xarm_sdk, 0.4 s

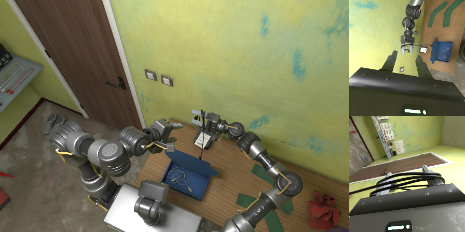R 549 23 727, 0 100 -1, 0 1 100, 79. L 323 10 967, 67 -34 -66, -65 17 -74, 50. Base. Camera -61 -196 1793, 46 25 -85, 41 -91 -5
right.set_servo_cartesian([549.2, 23.2, 727.1, 90.4, -0.1, 179.7])
right.set_gripper_position(613)
left.set_servo_cartesian([323.1, 9.5, 967.0, -132.0, -6.4, -111.3])
left.set_gripper_position(387)
base.move(0.0, 0.0, 0.0)

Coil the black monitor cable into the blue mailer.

right.set_servo_cartesian([547.2, 23.8, 734.0, 90.4, -0.1, 179.7])
right.set_gripper_position(617)
left.set_servo_cartesian([324.8, 11.3, 960.1, -134.4, -13.4, -111.4])
left.set_gripper_position(410)
